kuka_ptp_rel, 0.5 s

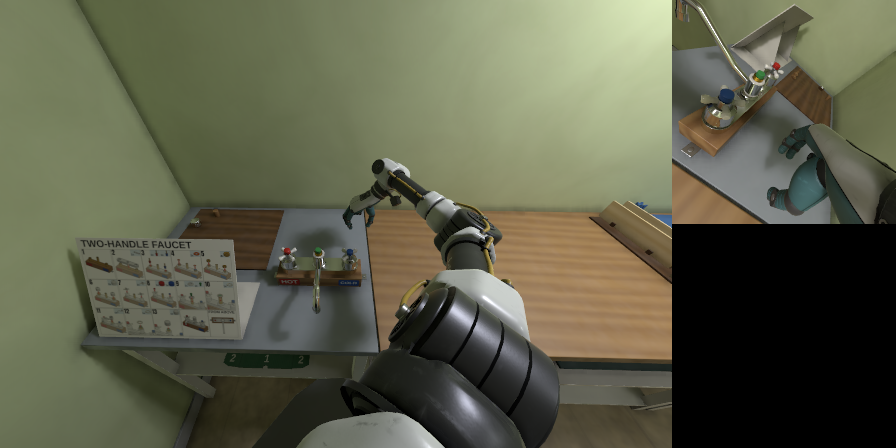R joints 12 68 70 98 -77 -66, 394 -581 129, 0 0 -100, 72 70 0, 49, tips 15 15 124, 24 79 125, 6 79 125, -10 40 66, -22 39 59. Torso joints 440. Base. Head -48 42. Camera 47 -69 689, 50 -55 -67, -74 -67 0

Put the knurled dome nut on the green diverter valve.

PTP_REL {A1 1.69, A2 -1.29, A3 -0.69, A4 -1.92, A5 -1.17, A6 0.23}
GRIP(49.7)
SET_base({forward 23.2, left 2.3, turn_left 3.40})
